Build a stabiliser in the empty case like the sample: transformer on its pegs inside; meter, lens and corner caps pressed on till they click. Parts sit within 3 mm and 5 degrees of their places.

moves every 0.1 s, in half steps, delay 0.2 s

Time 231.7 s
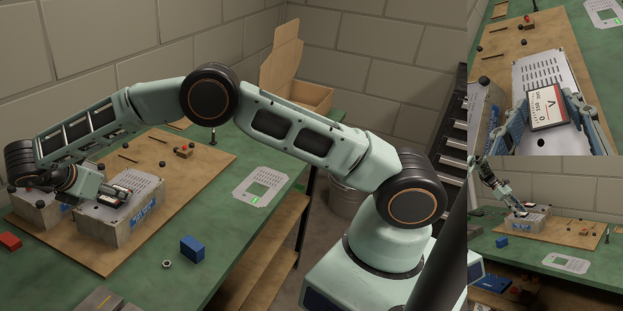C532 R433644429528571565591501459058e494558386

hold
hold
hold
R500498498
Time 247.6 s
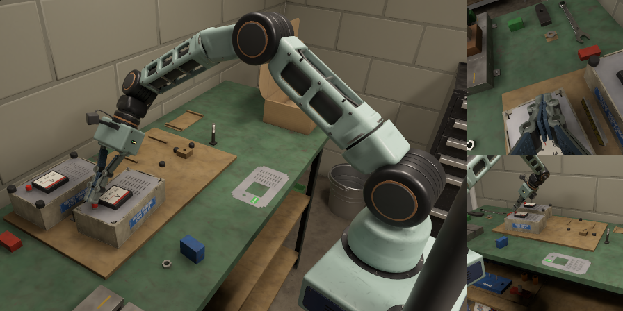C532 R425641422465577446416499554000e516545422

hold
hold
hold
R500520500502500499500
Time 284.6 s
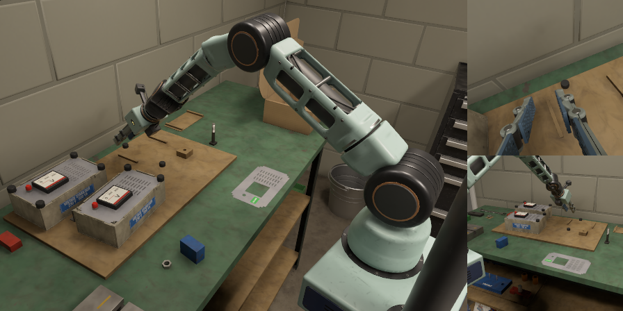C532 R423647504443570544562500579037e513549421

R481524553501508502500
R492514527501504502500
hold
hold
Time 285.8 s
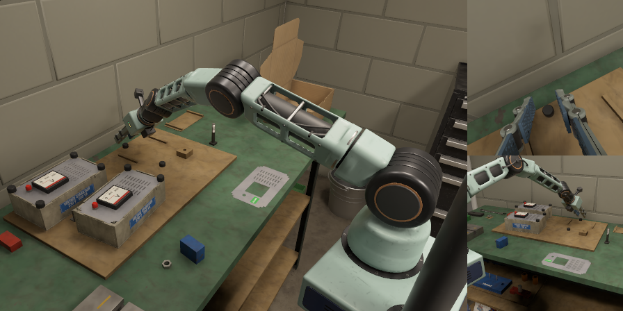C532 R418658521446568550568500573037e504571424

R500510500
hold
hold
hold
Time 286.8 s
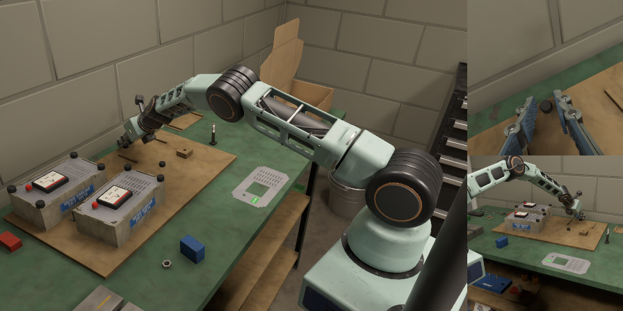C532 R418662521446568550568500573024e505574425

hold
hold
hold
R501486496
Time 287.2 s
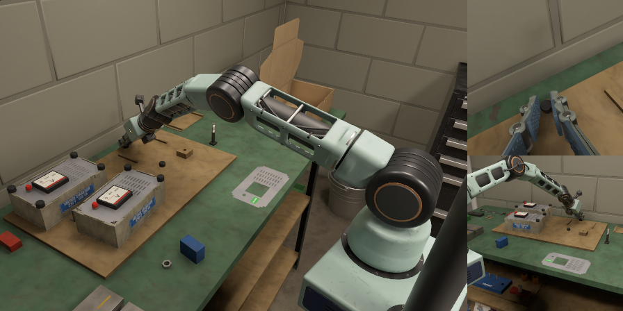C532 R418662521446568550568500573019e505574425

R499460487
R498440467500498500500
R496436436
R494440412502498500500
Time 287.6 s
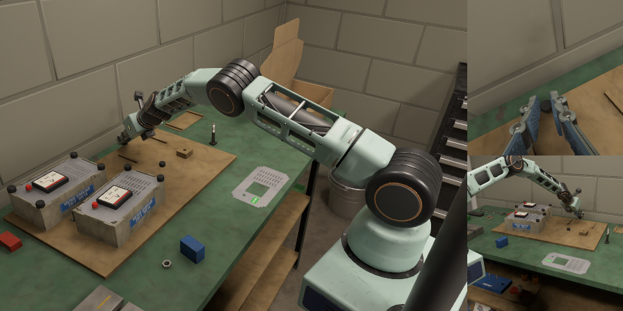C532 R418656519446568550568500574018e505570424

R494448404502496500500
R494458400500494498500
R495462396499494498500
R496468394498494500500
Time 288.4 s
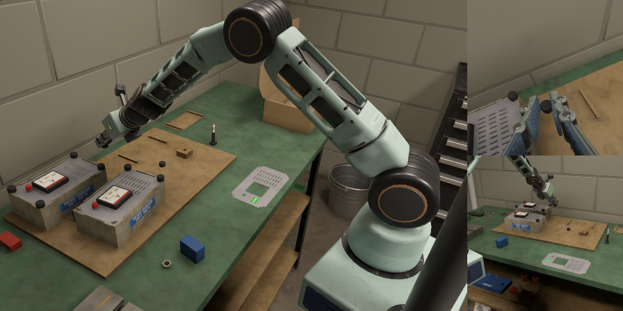C532 R415636477442566547562500578018e512537406

R497488388499488498500e518466465
R499494391498486500500e520472476
R499500391498482500500e518478484
R498510393499482498500e514486493
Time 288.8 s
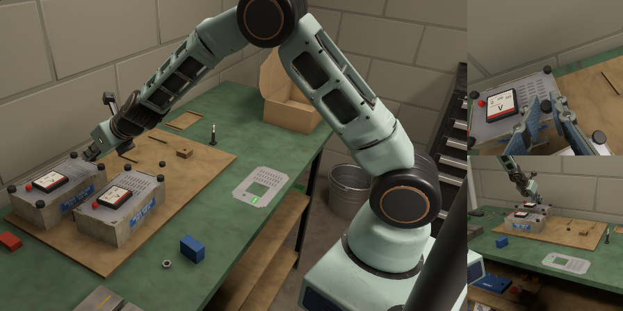C532 R414633453438567541556500583018e517528398

R498520395500482498500e508494502
R497526405500482500500e501500506
R497528423498484500500
R499520452498490500500
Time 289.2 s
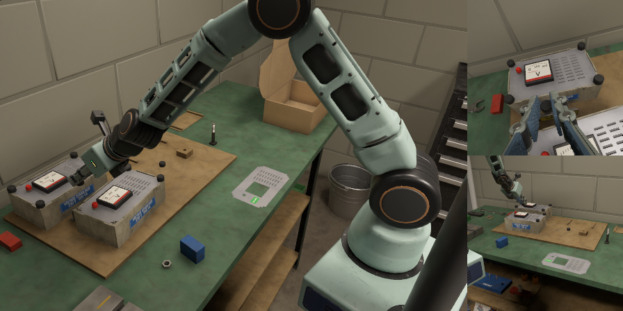C532 R414636429434567533544499590018e520525396

R501510480
hold
hold
hold
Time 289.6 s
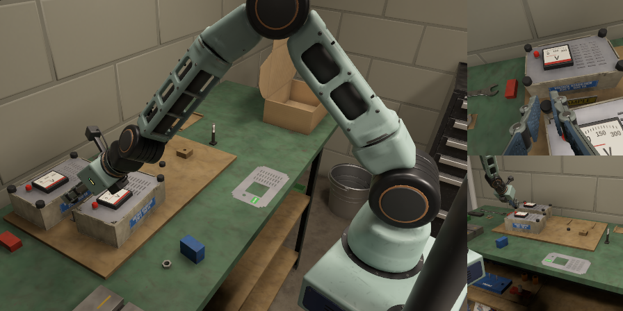C532 R414639421432568528539500592018e519526397

hold
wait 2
R508506492
R516512485
R512516491
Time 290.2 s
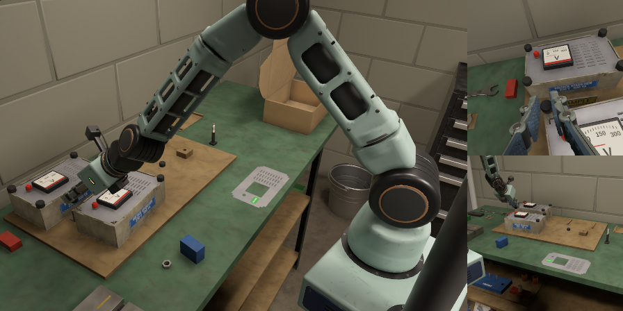C532 R414639421432568528539500592018e519526397

R504520499
R500522500
R500520500
R500522500499500498500
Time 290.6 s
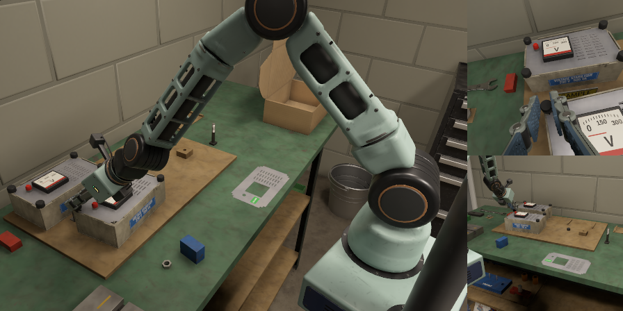C532 R416643419432568528539500592018e519527398

R500534500497500493500
R500534500
R500532500
R500524500
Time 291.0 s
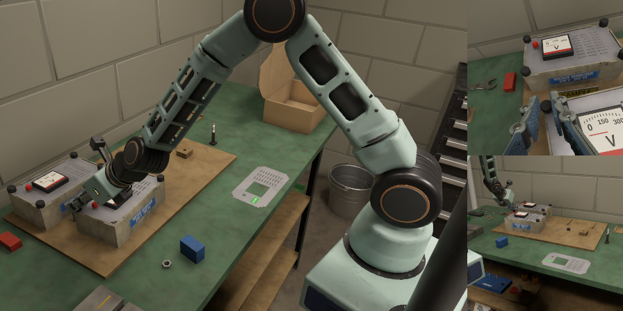C532 R416644419432568529539500592018e517528399

R500512500499500498500
R500502500
R500494500
R500492500500500500500
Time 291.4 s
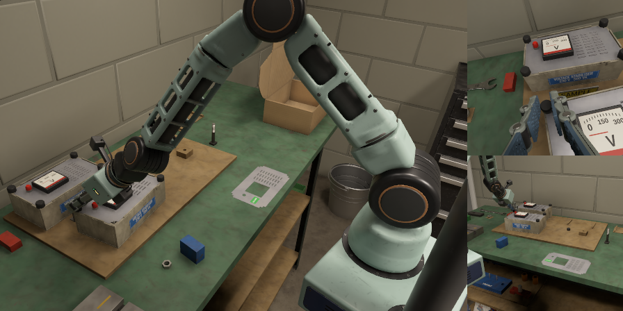C532 R416644419432568529539500592018e518528399

hold
hold
hold
hold
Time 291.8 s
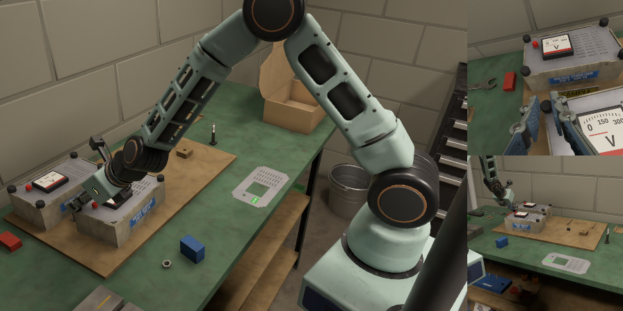C532 R416644419433568528538500592018e518527399

R500498500
R500502500
hold
R500502500500500500513
hold
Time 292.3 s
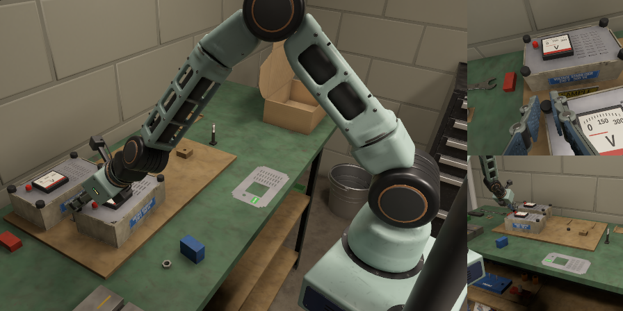C532 R416644419432568528539500592018e518528399

hold
hold
R504500501
R506480510500502500500
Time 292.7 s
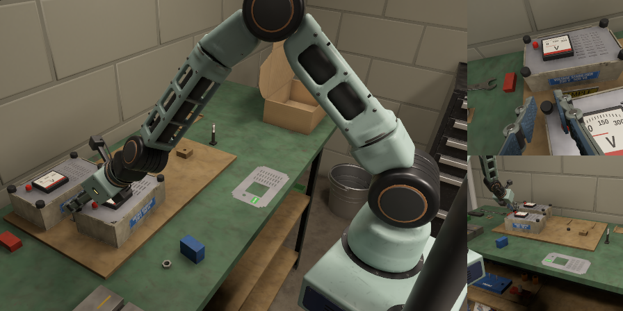C532 R415644419432568528539500592032e518528399

R509460523500504500500
R521458552500510500500
R530468581498516500506
R537480597499518498500
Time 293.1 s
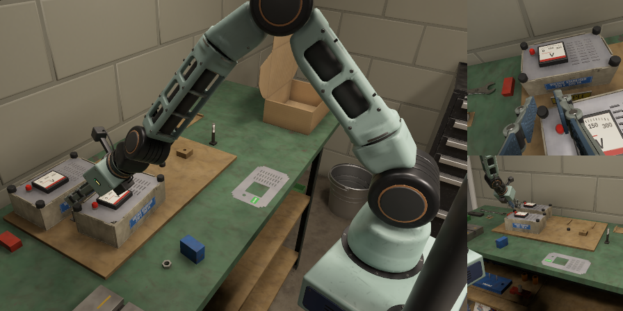C532 R417638422433568530541500591032e520525398

R539484597500518498500
R539492595500516498500e514496511
R542496600500518498500
R543502598499516498500
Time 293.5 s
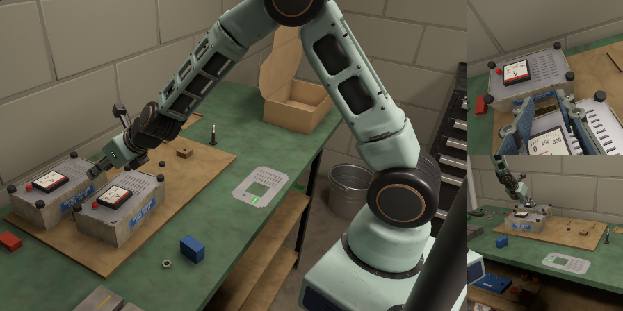C532 R425634443438569538552500585038e526521400

R542506594498516500500
R544516592499516498500
R545524589499516498500
R548534587497518495500
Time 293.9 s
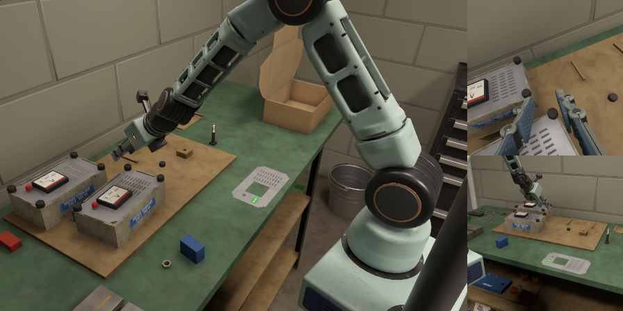C532 R435635464444570544563500578038e528522405

R548542585497518495500
R544550576497518495500
R545556572495518497500
R535548560497516497500
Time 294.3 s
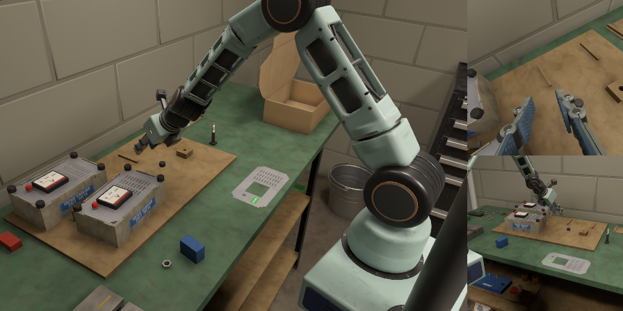C532 R445643483453573549572500569038e528526413

R528536548499514498500
R513520524500508498500
hold
hold
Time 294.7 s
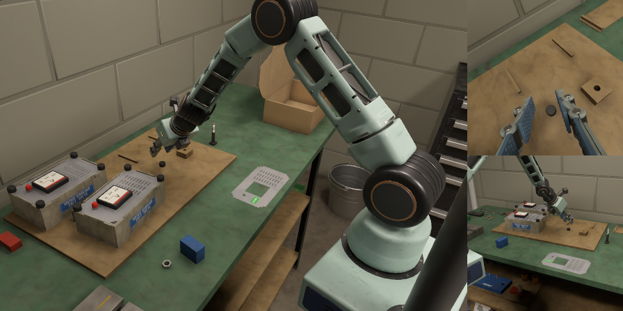C532 R453652495460575552579500561038e524534419

hold
hold
R500516500e496508507
R498530500498500501500
R498536500
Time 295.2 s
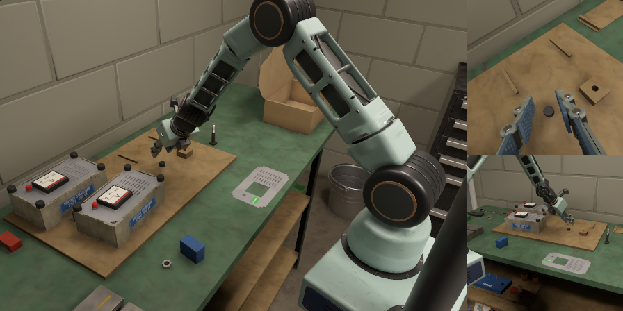C532 R453652495460575553580500561038e524534419

R500530500500500500500
R500522498
R499516498
R500510500
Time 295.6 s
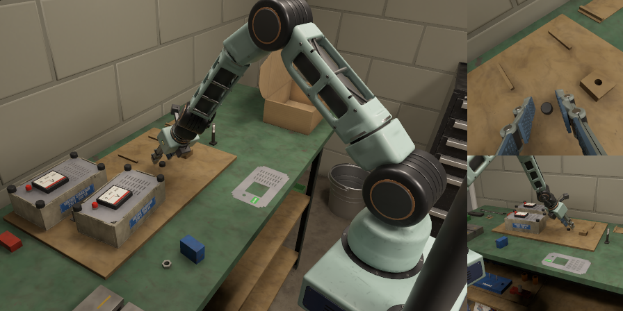C532 R453659496460575552580500560038e523538424

hold
R500500500
hold
hold
hold
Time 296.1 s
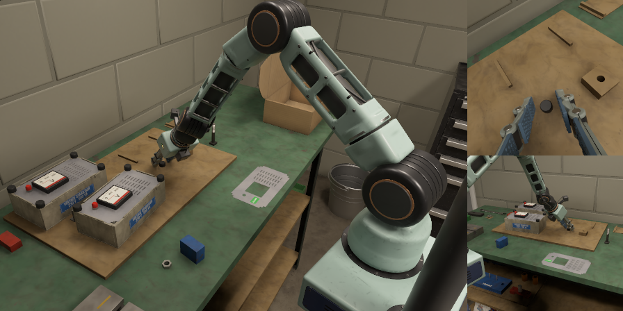C532 R453662495460575552580500560038e523540425

R500500500500500500462
hold
hold
hold
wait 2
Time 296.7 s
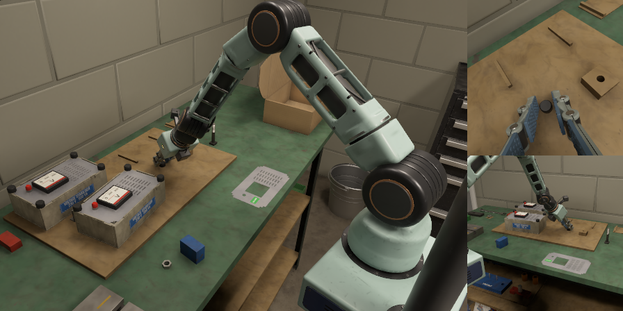C532 R453662495460575552580500561019e523540425

hold
hold
R499486496
R500458492
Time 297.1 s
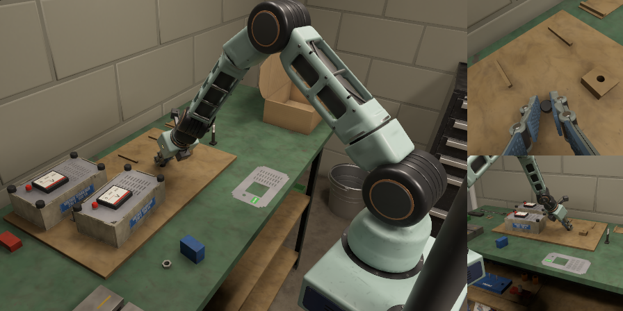C532 R453662495460575552580500561018e523540425

R500434473502494500500
R496424446503488503500
R493432424503484503500
R492440412503480503500
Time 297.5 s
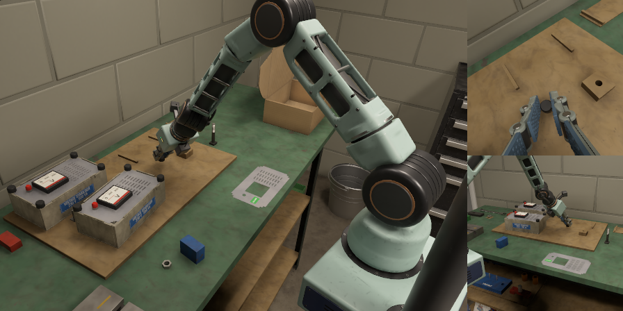C532 R452653492459575552578500562018e525534421

R489450405503480503500
R488456403503480505500
R485464396501478502500
R486468394500478502500
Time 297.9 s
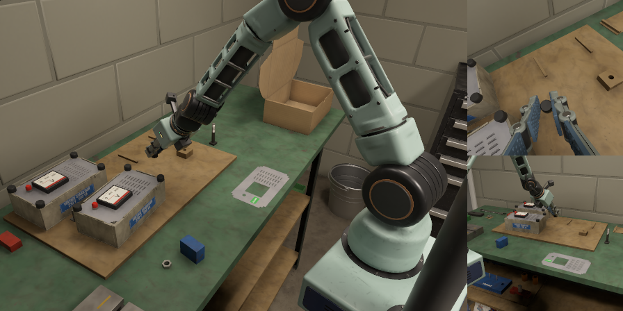C532 R451640474450572548569500572018e535522414

R482476393500478500500e516474458
R481482395500478500500e508480459
R479492395499478498500e504486466
R476498390497474497500e500490473
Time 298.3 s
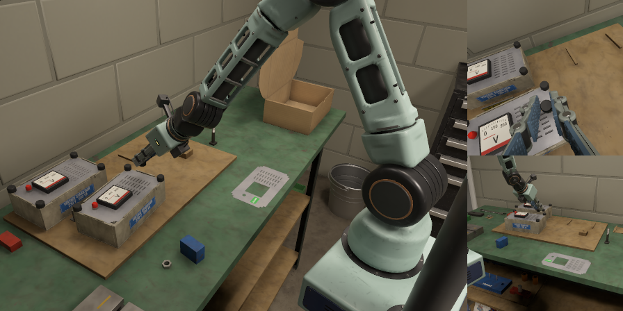C532 R447632450441570540556500583018e541515406

R473510393497472495500e491498484
R473524397496470493500
R475532406496470493500
R480532426497474495500
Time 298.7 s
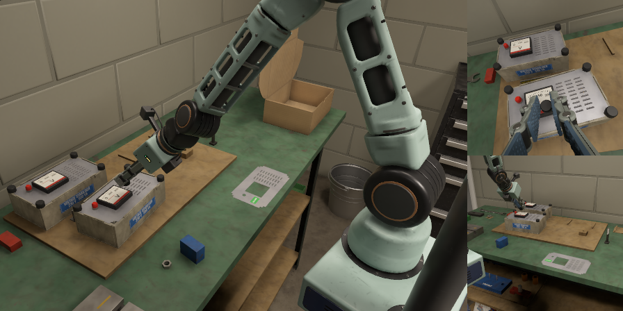C532 R442632427437572528540500592018e540513399

R489524452499482498500
R494510480
hold
hold
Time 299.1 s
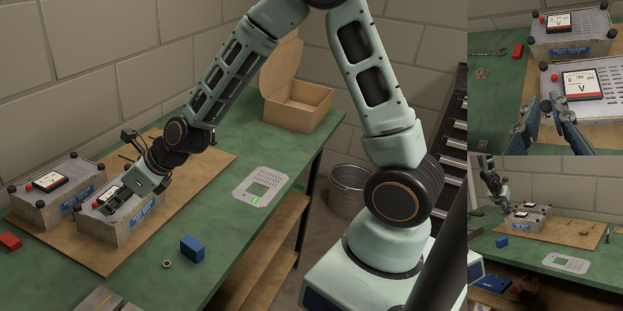C532 R438639411436575515523500597018e535516401

hold
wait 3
R510506492
R518514486
R512518491
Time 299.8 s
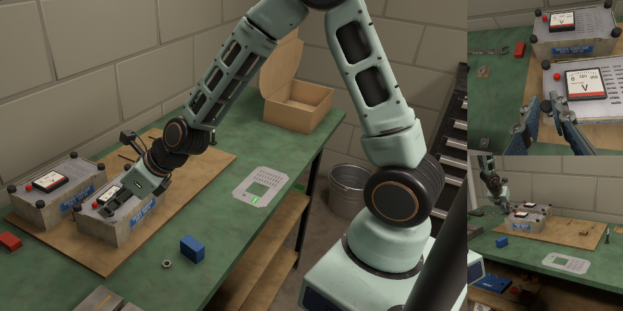C532 R437639410436575514522500597018e535516402

R503518497
R500522500
R500522500
R500524500499500498500
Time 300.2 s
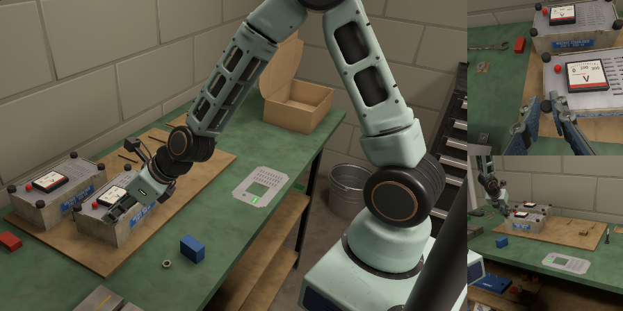C532 R440642408436575514522500597018e534517404

R500534500499500494500
R500536500
R500532500
R500520500497500495500
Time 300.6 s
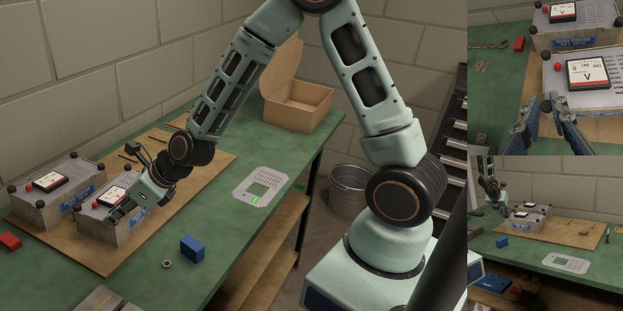C532 R440644408435575515522500597018e532519405

R500510500497500497500
R500500500498500500500
R502490500500500500500
hold
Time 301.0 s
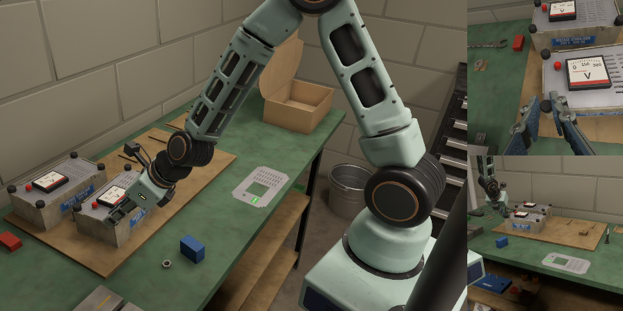C532 R440644408436575515522500597018e533519405

R500488500500500502500
hold
hold
hold
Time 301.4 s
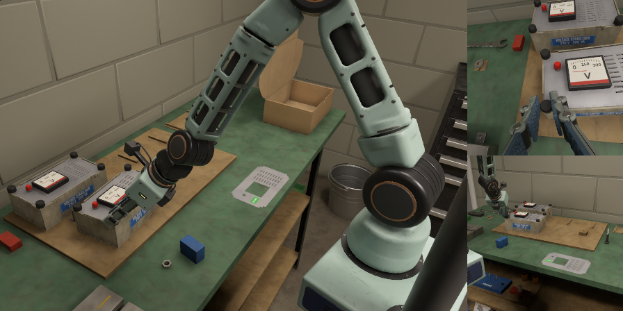C532 R440644408436575514522500597018e534518405

hold
R500498498
R500502498
R502502499
R502498500500500500513
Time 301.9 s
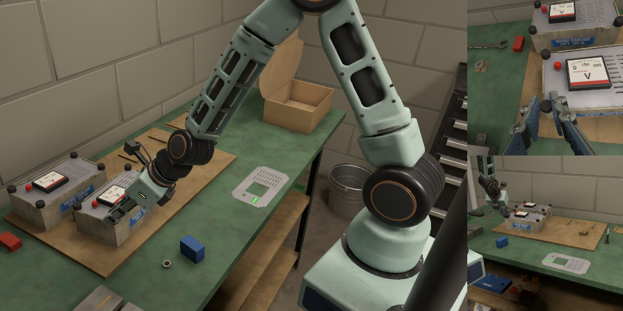C532 R440644408436575515523500597018e533518405

hold
hold
hold
R502498500500500500528
